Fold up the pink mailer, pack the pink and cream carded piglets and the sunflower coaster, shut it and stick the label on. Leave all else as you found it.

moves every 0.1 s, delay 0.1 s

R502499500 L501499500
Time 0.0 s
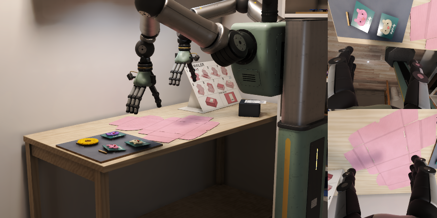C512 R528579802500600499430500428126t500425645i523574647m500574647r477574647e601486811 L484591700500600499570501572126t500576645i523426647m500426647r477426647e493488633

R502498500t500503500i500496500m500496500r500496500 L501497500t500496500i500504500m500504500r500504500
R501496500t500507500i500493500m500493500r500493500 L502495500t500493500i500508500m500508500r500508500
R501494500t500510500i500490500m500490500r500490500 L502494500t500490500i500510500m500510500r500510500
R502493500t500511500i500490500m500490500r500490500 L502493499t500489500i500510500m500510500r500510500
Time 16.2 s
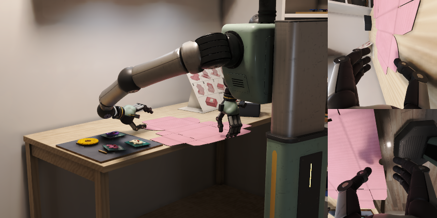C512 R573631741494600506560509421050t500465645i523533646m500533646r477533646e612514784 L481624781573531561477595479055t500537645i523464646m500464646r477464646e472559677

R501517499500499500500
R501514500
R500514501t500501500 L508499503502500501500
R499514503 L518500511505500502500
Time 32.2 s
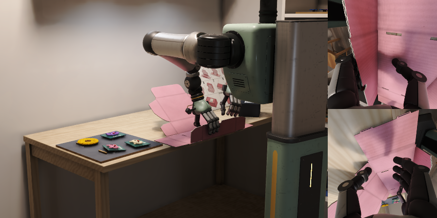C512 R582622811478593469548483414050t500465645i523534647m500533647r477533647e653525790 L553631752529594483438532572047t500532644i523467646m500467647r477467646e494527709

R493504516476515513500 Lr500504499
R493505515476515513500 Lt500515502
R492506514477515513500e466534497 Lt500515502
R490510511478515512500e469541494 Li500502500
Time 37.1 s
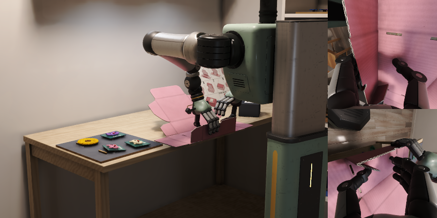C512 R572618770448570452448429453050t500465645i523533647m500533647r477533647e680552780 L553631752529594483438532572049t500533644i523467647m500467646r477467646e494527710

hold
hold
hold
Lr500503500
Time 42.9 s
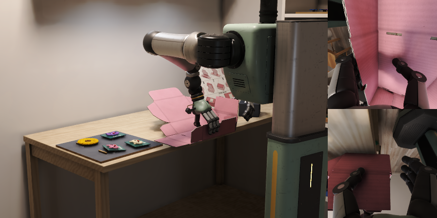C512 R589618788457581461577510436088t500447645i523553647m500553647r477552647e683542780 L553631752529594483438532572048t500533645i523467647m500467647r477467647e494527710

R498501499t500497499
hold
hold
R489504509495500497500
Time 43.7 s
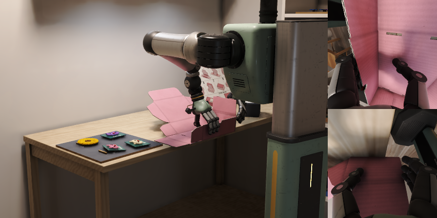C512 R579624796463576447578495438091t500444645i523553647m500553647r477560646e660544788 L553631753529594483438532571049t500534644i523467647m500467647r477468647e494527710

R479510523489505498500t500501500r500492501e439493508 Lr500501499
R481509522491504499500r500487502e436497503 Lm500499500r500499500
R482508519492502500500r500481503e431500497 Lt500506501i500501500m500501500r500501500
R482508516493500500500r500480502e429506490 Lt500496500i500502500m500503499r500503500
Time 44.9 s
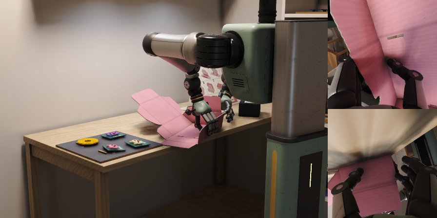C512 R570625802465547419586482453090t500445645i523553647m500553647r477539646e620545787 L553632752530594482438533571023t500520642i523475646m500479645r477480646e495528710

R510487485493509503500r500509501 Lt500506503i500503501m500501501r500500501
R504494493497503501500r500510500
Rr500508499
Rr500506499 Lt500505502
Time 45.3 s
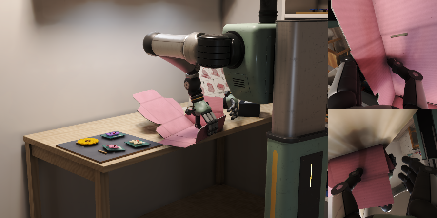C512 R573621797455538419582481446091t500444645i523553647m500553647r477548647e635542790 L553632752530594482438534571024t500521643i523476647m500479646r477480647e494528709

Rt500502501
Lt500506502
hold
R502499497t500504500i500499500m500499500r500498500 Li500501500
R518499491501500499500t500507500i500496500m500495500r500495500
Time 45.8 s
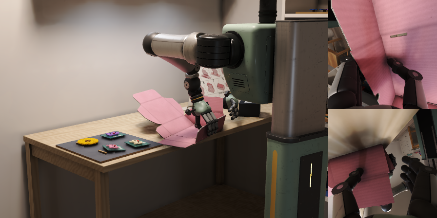C512 R573621797455538419582481446091t500445645i523553647m500553647r477552646e635543790 L553632752530594482438534571023t500521643i523476647m500480646r477480647e494528710

R537497483503499499500t500510500i500492500m500492500r500491500
R545495479506499498500t500511500i500490500m500489500r500489500 Lm500499500
R540493479508499496500t500509500i500488500m500489500r500488500
R521488482512497494500t500507500i500488500m500488500r500488500
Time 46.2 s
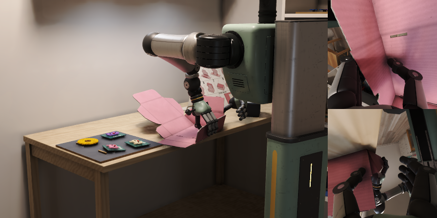C512 R586620792456543421582483445077t500451645i523546647m500546647r477545646e651537790 L553632752530594482438534571023t500521643i523476647m500480646r477480647e495528710

R501483485517496492500t500506500i500495500m500495500r500495500
R489481487520496491500t500506500i500495500m500495500r500495500
R487481489520497491500t500504500i500496500m500496500
R485483491520497491500t500505500
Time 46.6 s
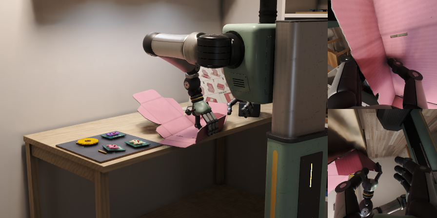C512 R589614785466567434582488445059t500460645i523536647m500536647r477535646e668526787 L553632752530594482439534571025t500521643i523476647m500479646r477480647e494528710

R481485493521497490500t500505500
R472490499520497490500t500502500r500499500
R462494506520497491500t500507498i500495499m500496499r500496499
R456498510521497491500t500502500i500499500m500499500r500499500
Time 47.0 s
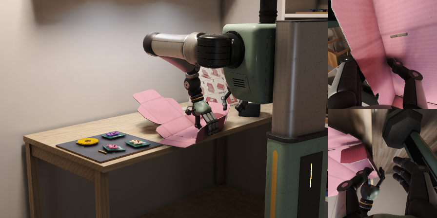C512 R582609784477586454583493445052t500463645i523533647m500533647r477533646e664519788 L553632752530594482438534571025t500521643i523476647m500479646r477480647e495528710

R453500512521497491500r500501500
R452502513521497491500i500502500m500502500
R453504513520497491500m500501500
R460516511517498493500
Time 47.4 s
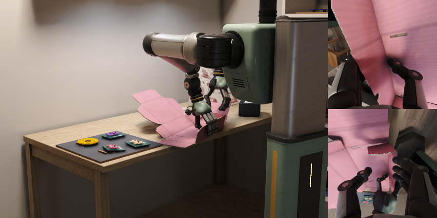C512 R560610791493599486586499448050t500465645i523532647m500532647r477533646e631512788 L553632752530594482438534571024t500521643i523476647m500479646r477480647e495528710

R470530508512498495500e449510491
R483543506507499497500e463521494
R492547504e479528498
R499537502e490525500
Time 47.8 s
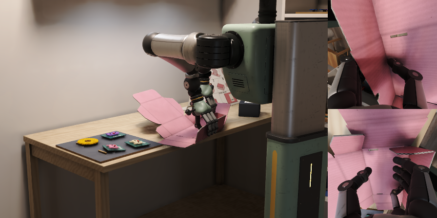C512 R549621794499600500587501450050t500465645i523533646m500533646r477533646e616516786 L553632752530594482439534571025t500521643i523476647m500479646r477480647e495528710

R501521500e496513500
R501510499
R501507499
hold
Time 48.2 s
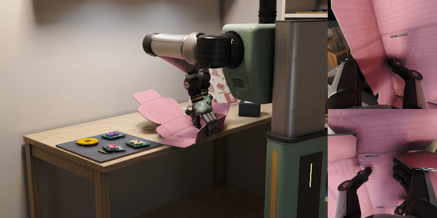C512 R549633795499600501587501450050t500465645i523533646m500533646r477533646e613523786 L553632752530594482438534571025t500521643i523476647m500479646r477480647e495528710

hold
R504503499500503501500 L499503498
R508503498500506501500r500499501
R513503497500509500500 L499503497
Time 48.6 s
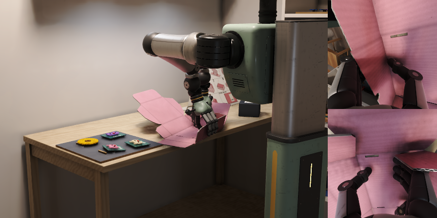C512 R549633795499600501586501449050t500465645i523532646m500532646r477533646e614523786 L553632752530594482439534571025t500521643i523476647m500479646r477480647e495528710

R517503496500510500500m500502501r500501501
R519503495500512500500i500502501m500503501r500503501 L499503496
R520503494500513500500r500505501 L499503495
R519503493500512500500i500503501m500504501
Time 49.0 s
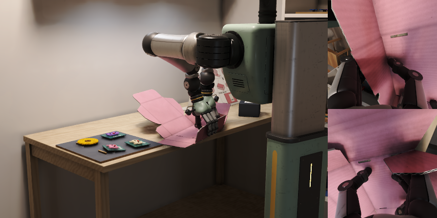C512 R554633794499600501577501437047t500465645i523531646m500530646r477529646e620524788 L553632752530594482439533572025t500522643i523476647m500479646r477480647e494528709

R517503493500511499500m500505501r500506501 L498504495
R515504493500509499500i500504501r500506501
R512503494500508500500i500504501m500505501 L498504494
R509504496i500505501m500505501r500506501
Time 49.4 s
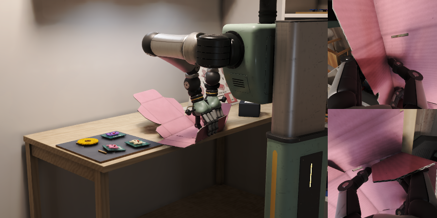C512 R560633792499600501566501425048t500465645i523531646m500531646r477531646e626524789 L553632752530594482439533572025t500522643i523476647m500479646r477480647e494528709

Rm500505501
R504504498i500506501m500505501r500505501
Ri500507501
R504503498m500506501 L499503497
R503499497495500499500 L500501499499500500500r500499500
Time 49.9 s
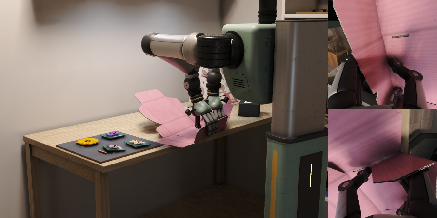C512 R561633792499600501563501422049t500465645i523531646m500532646r477533646e627524790 L553632751530594482439533572025t500522643i523476647m500479646r477480647e493528709

R502496497490500499500i500507501r500505501 L500499500500500500500t500504502m500499500r500498500
R500494498488500499500m500501500r500500501 L501499500t500503502m500498500r500497500
R502495497489499499500i500502500m500497499r500497499
R506497492493499500500i500497499m500496499r500496499 L501500499
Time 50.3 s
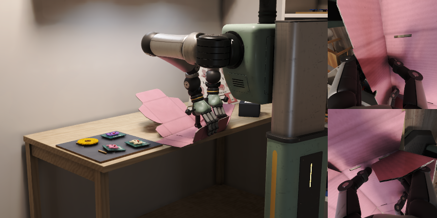C512 R562631790501599485563488424054t500465645i523537647m500537647r477536648e627525789 L553632752530594483439533572028t500523644i523476647m500477647r477478647e493528709

R511499488i500496499 Lt500502501
R513500485i500497499m500498500 Li500502499
R513499485 Lt500503501
R511499486
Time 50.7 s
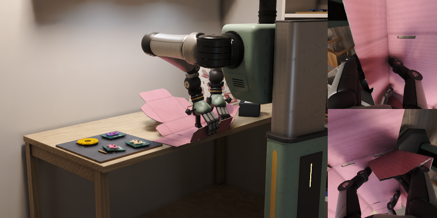C512 R566631786501598482564486424051t500465645i523532646m500534646r477534647e631525790 L554632752530594483439533572029t500524644i523476647m500477647r477477647e493528709

R510500487
R508500489i500502501 Lt500503501
R507500491
Ri500503501 Li500501500
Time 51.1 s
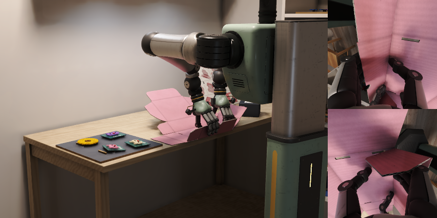C512 R570631781501598482564486424050t500465645i523531646m500533647r477534647e636525791 L554632752530594483439533572030t500524645i523477646m500476647r477476647e493528709

R502500497i500504501 Lm500501500
Lt500504501i500500501
Ri500504500
R499500500501500500500i500504500 Lr500502499
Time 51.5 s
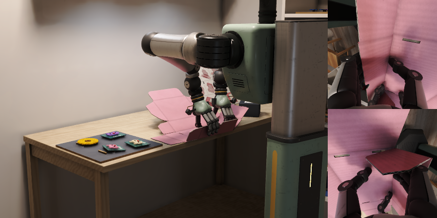C512 R571631781501598482564486424050t500465645i523531647m500532647r477534647e637525791 L554632751530594483439533572030t500524645i523477647m500477647r477476647e494528709

R493500510505500500500i500505500m500501500 Lt500504502
R485500520510500501500e483494498 Lm500501500r500503499
R480499526513500501500i500501500
R480499524512500501500i500498500
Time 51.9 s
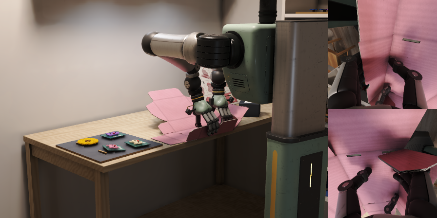C512 R567631787500600492564494423050t500465645i523535647m500533647r477534647e633524790 L554631752530594483439533572029t500524645i523477647m500477647r477477646e494528709

R488503514507500501500 Lt500505501
R496508505
R500510500
R501510499 Lr500501500
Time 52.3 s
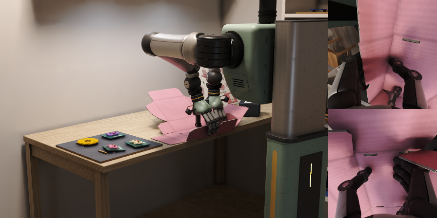C512 R562633792500600500564500423050t500465645i523534647m500533646r477534646e628524790 L554631752530594483439533572029t500524645i523477647m500477647r477477646e494528709

R501511499
Rm500500501
Lm500499500
Rm500500501
Ri500499501r500499501 L499501500t500505501i500498500m500498500r500499501
R501511499 L498498501t500510500i500495499m500495500r500495500
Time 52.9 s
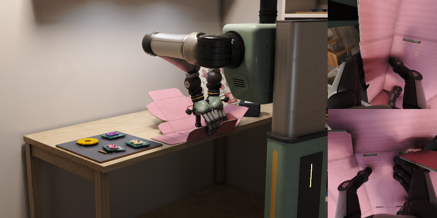C512 R562633792500600500564500423050t500465645i523534646m500533646r477533646e627525789 L554631751530594483439533572030t500525645i523477647m500477647r477477646e494528709

R501512499 L497494502500500500500t500514500i500492499m500492500r500490500
L496494504502500502500t500516499i500491500m500492500r500488500
L496495505504501504500t500506499m500494500r500490500
Rr500499502 L496499506505501505500t500499500r500493500
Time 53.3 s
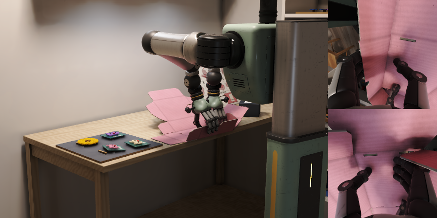C512 R562633792500600500564500423050t500466645i523534646m500533646r477534646e627525789 L552630753528595485438530573051t500538645i523469647m500469647r477467647e494526709

Ri500498501m500500502 L495501507506501506500t500496500m500498500r500500499
L494502507507502507500r500503500
R501512499502500501500 L494503507507502506500m500501500
Rr500499501 L496506505504501504500
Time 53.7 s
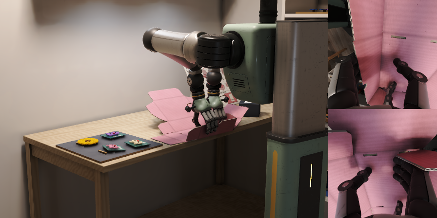C512 R562633792500600499564499423050t500465645i523533647m500533647r477533647e627525789 L550630756518598494438516577052t500535645i523466647m500465647r477465647e495524709

L497509502501500501500r500502500
L498510501499500499500i500502500m500502500r500502500
L499508501498500498500r500502500
Rm500501501 L498507501495501496500m500502500
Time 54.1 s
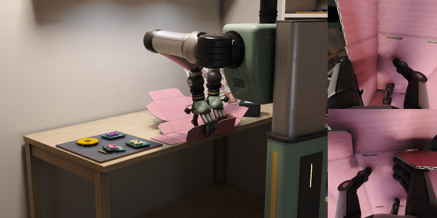C512 R562633792500600499564499423050t500465645i523533647m500533647r477533647e627525789 L549632757517598495438515577051t500534645i523465647m500466647r477466647e495525710

L498507502492501493500m500502500r500502500
L498506502489501492500i500503499r500502500
L498505500489502491500t500503502i500503500r500503500
L500505499492502493500t500505502i500503499
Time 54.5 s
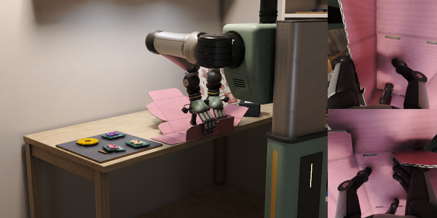C512 R562633792500600499564499423049t500465645i523533647m500532647r477533647e627525789 L548632758524596485440527576047t500531643i523466647m500466647r477466647e497526711

Rm500502501r500500501 L501506498495501496500m500503499
Lt500507503r500504499
Lt500508503i500504499
R500509500t500498500i500500501m500503501r500501501
R500492499t500494500i500504501m500508501r500506501 Lt500509503m500504499r500504499
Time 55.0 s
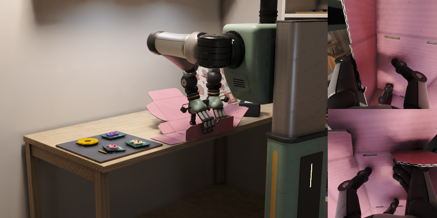C512 R562633792500600499564499423049t500465645i523533647m500533647r477533647e627525789 L548632758527595482442531575047t500531644i523466647m500466647r477466647e498527712

R501470499t500490500i500509501m500513501r500511501 L501507497t500510503
R501452500t500489500i500512500m500512500r500512500
R505450499500501501500t500488500i500512499m500510499r500511499 Lt500513504
R518459500498503502500t500488500i500512499m500509499r500510499e530478500 Li500504499
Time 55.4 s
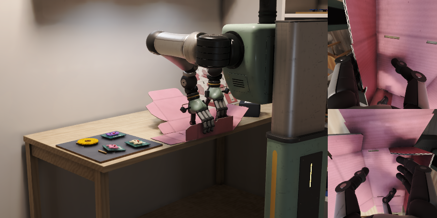C512 R563619792499600501564501423070t500456645i523542648m500545648r477543648e630519790 L548631758527595481442531575046t500531644i523466646m500466647r477467647e498527712

R533470503495505504500t500490500i500509499m500507499r500508499e546485500 Lt500513503
R544482505493506506500 Lt500514503i500504500r500504499
R548490505492506506500r500503500
R550493505492506506500 Lt500515503
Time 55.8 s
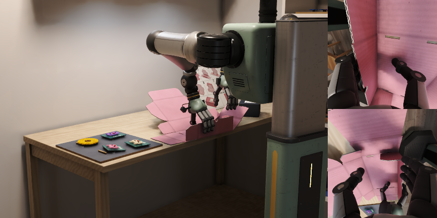C512 R578608794492599494558500418088t500446645i523552647m500552647r477552646e649512789 L548631758527595481442531575047t500532645i523467647m500467646r477467647e498526712

R550493505492507507500m500501500 Lt500515502m500504500
R549496506491508508500 Lt500516502
R548499507489509509500 Lt500516501
R546503509487510510500 Lt500516501i500503499
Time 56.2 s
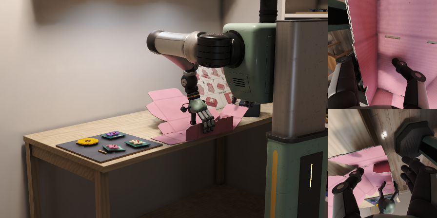C512 R599605797479596483549495413090t500445645i523553646m500553647r477553647e677517783 L548631758527595481442531575047t500532645i523468647m500468647r477468647e498526712

R540507509486510510500 Lt500517501m500503499r500503499
R524516504488508508500
R506524498491505506500 Li500502499m500502499
R492521492494503506500
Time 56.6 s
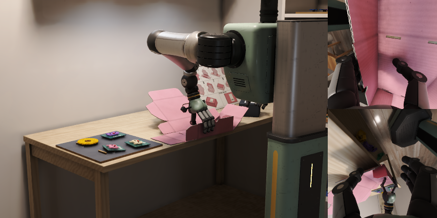C512 R612611799463587468538483409090t500445645i523553646m500553647r477553647e694526775 L548631758527594481442531575048t500533644i523468646m500468646r477468646e498527712

R484511488496501505500
R478498485500497503500e494497504 Lt500516502m500502500r500502500
R474490485504493502500 Li500502500
R473492488506490503500
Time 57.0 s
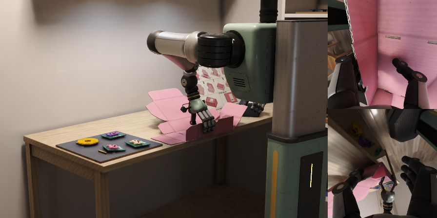C512 R605613794459584466541483410090t500445645i523553646m500553647r477553647e693526775 L548631758527594481442532575048t500533644i523468646m500467646r477467646e498527712

R474499492506487506500
R477505496505486508500
R479508499505486508500
R481511502506486508500
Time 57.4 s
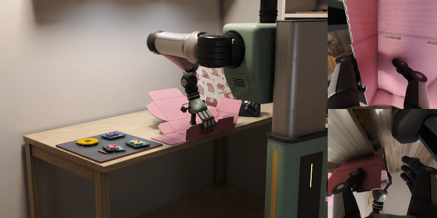C512 R595613791458583465558495419090t500445645i523553646m500553647r477553647e688525779 L548631758527594481442532575048t500533644i523467647m500467647r477467647e498527712

R482513504506486508500
R483514504506486508500
R484513504506487508500t500500499 Li500502499
R490508502504492505500
